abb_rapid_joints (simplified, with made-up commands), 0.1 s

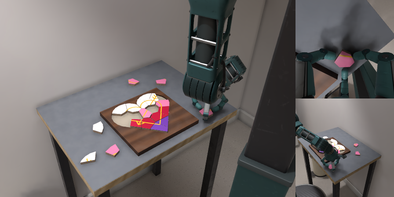R joints 89 -4 83 41 -73 92, 154 -274 5, 0 0 -100, -98 20 0, 49, tips 0 -33 137, 28 16 137, -28 16 137. Torso joints 830. Base. Camera -137 568 731, 44 -66 -61, -83 -55 0
MoveAbsJ [89.2,-4.2,82.8,41.1,-73.5,92.1], v10, fine, tool0;
g_MoveTo 48.5;
Set_thumb [0.0,-32.8,137.2];
Set_index [28.3,16.3,136.9];
Set_middle [-27.9,16.1,136.7];
Set_torso [829.6];
Set_base [0.0,0.0,0.0];

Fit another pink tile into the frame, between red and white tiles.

MoveAbsJ [89.2,-4.1,82.7,41.1,-73.4,92.0], v10, fine, tool0;
g_MoveTo 45.2;
Set_thumb [0.0,-29.8,137.2];
Set_index [25.3,15.4,136.9];
Set_middle [-25.9,15.1,136.7];
Set_base [-0.1,0.0,0.0];
